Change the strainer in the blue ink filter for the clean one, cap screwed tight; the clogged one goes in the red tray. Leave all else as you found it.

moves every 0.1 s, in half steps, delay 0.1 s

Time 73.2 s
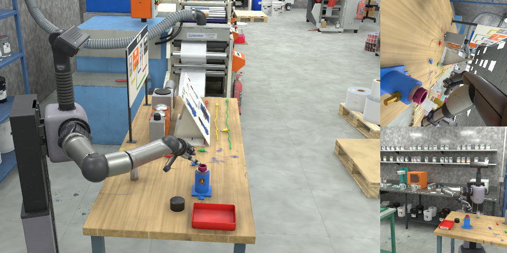C523 R510692619574563522471500596061t512491604i515585605m504546586r491534555e430659540

hold
Rm500500497
R500500502t500504501i499496500
R510510504t500512501i499488500m500500499
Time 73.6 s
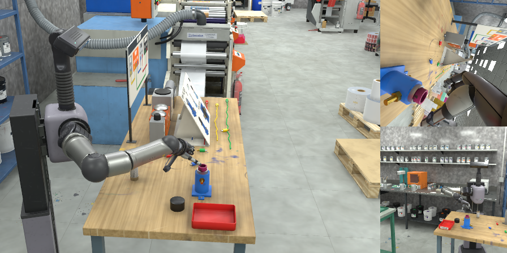C523 R510692619574563522471500596059t512489603i513586605m505536563r491534555e430659540

R520524506t500515501i500489500
R526534510t500513500
R528538512500500498500t500502500i500503499
R526536510t500508500i500494500m500500499r500500499
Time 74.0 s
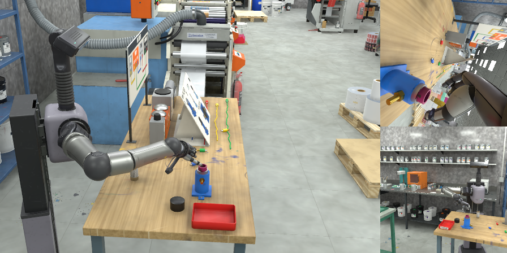C523 R512695620574563522471500596039t513504605i513573605m505537562r491534555e432658541

R520532508t500504500i500496500m499500500r500500501
R514528506t500508500i500493500m500500499r500500499
R508524504t500501500i500499500m500500501r500500501
Rt500499500i500501500
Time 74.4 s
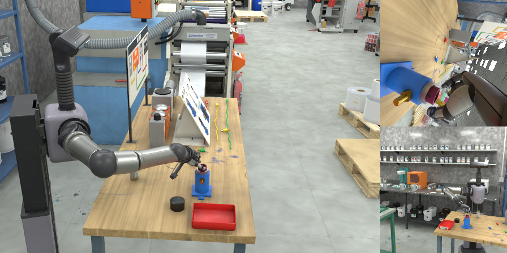C523 R516701621575562522471500596031t513509605i513570605m505537562r491534555e436658543

Rt500498500
Ri500501500
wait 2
Rt500505500i500495500
hold
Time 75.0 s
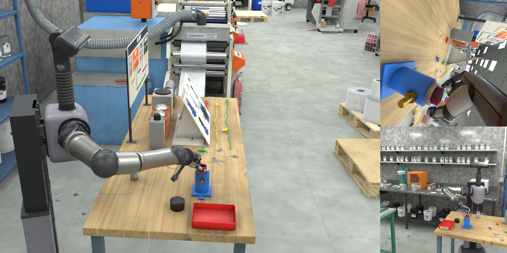C523 R517703621575562522471500596032t513508605i513570605m505537563r491534556e437658544

Ri500495500
Rt500504500i500495500
Rt500504500i500495500
Rt500504500i500495500
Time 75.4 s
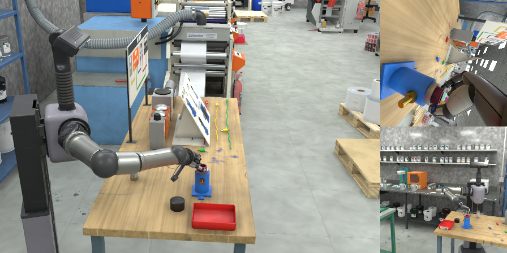C523 R517703621575562522471500596023t513514605i513564605m505537563r491534556e436658544

Rt500504500i500495500
Rt500505500i500494500
Rt500504499i500495499m500500499
Rt501512497i502488497m500500498r500500498
Rt502520495i503480494m500500497
Rt502522494i503480493m500500497r500500497
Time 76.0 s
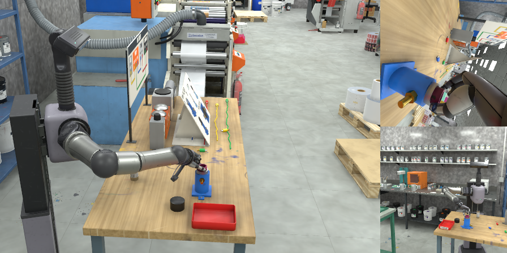C523 R517703621575562522471500596019t513517604i513560605m505537562r491534555e436658544

Rt501522494i502479493m500500497
Rm500500497r500500498
Rr500500498
Rm500500497r500500498
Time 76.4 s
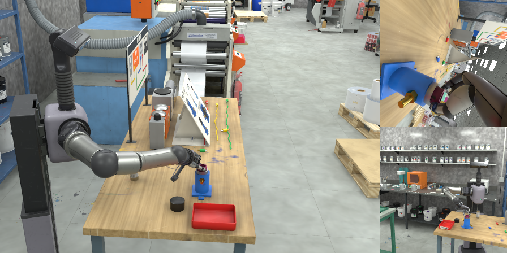C523 R517703621575562522471500596017t513517604i512558605m505537558r491534553e436658544

hold
Rm500500498r500500498
Rm500500498r500501498
R500488502
R500472502
R498446502m500501499r500501498
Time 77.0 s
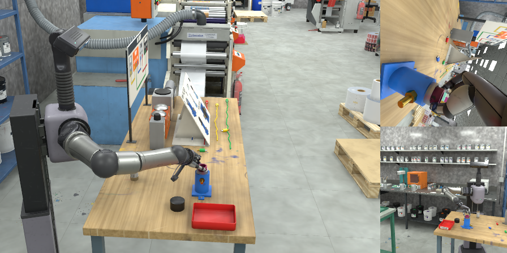C523 R517702621575562522471500596017t513517604i512559605m505537554r491535549e436658544

R498422502
R496402502
R498394498500502500500e492484498
R504414472500510500500
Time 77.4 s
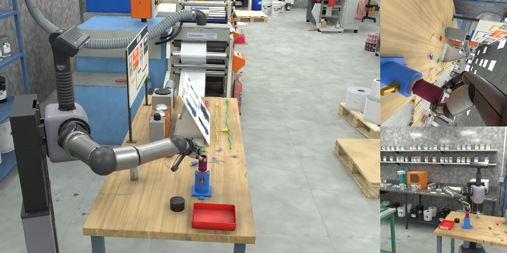C523 R517690621575562522471500596018t513517604i512559605m505538553r491535547e435655543

R512446438500518500500
R518484404500528500500
R522510386500534500500
R524528378500536500500
